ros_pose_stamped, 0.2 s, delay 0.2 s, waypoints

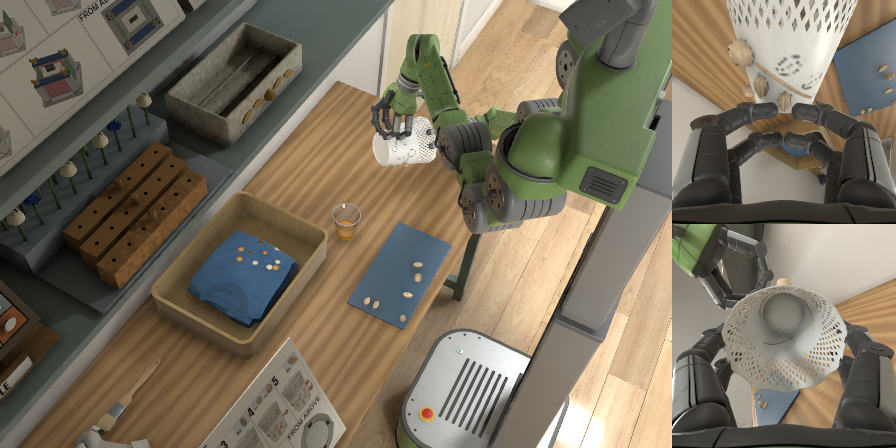R 438 -246 161, 57 81 14, 63 -32 -71, 112, tips 19 -64 147, 18 64 147, -18 64 147, -18 -62 147. L 503 -153 234, 18 28 -94, -84 54 0, 13, tips 19 15 131, 18 -14 131, -18 -9 131, -18 8 131. Base. Camera -22 1138 1606, 28 -55 -78, -87 -49 3
right_pose: {position: {x: 0.4376, y: -0.2464, z: 0.1612}, orientation: {x: -0.654, y: -0.052, z: -0.481, w: 0.581}}
right_gripper: {position: 0.1120}
right_thumb: {thumb_x: 0.0185, thumb_y: -0.0644, thumb_z: 0.1470}
right_index: {index_x: 0.0184, index_y: 0.0636, index_z: 0.1469}
right_middle: {middle_x: -0.0184, middle_y: 0.0636, middle_z: 0.1469}
right_ring: {ring_x: -0.0184, ring_y: -0.0622, ring_z: 0.1471}
left_pose: {position: {x: 0.5033, y: -0.1528, z: 0.2340}, orientation: {x: -0.471, y: 0.866, z: 0.079, w: 0.148}}
left_gripper: {position: 0.0130}
left_thumb: {thumb_x: 0.0187, thumb_y: 0.0149, thumb_z: 0.1307}
left_index: {index_x: 0.0184, index_y: -0.0142, index_z: 0.1312}
left_middle: {middle_x: -0.0184, middle_y: -0.0086, middle_z: 0.1312}
left_ring: {ring_x: -0.0184, ring_y: 0.0082, ring_z: 0.1312}
base: {forward: 0.0000, left: 0.0000, turn_left: 0.000}

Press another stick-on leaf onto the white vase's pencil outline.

right_pose: {position: {x: 0.4371, y: -0.2464, z: 0.1615}, orientation: {x: -0.654, y: -0.056, z: -0.485, w: 0.578}}
right_gripper: {position: 0.0970}
right_thumb: {thumb_x: 0.0174, thumb_y: -0.0355, thumb_z: 0.1500}
right_index: {index_x: 0.0204, index_y: 0.0231, index_z: 0.1479}
right_middle: {middle_x: -0.0164, middle_y: 0.0216, middle_z: 0.1479}
right_ring: {ring_x: -0.0164, ring_y: -0.0253, ring_z: 0.1481}
left_pose: {position: {x: 0.4951, y: -0.1420, z: 0.2342}, orientation: {x: -0.466, y: 0.868, z: 0.079, w: 0.150}}
left_gripper: {position: 0.0209}
left_thumb: {thumb_x: 0.0188, thumb_y: 0.0189, thumb_z: 0.1307}
left_index: {index_x: 0.0184, index_y: -0.0181, index_z: 0.1311}
left_middle: {middle_x: -0.0184, middle_y: -0.0181, middle_z: 0.1312}
left_ring: {ring_x: -0.0184, ring_y: 0.0178, ring_z: 0.1312}
base: {forward: 0.0003, left: -0.0003, turn_left: 0.000}
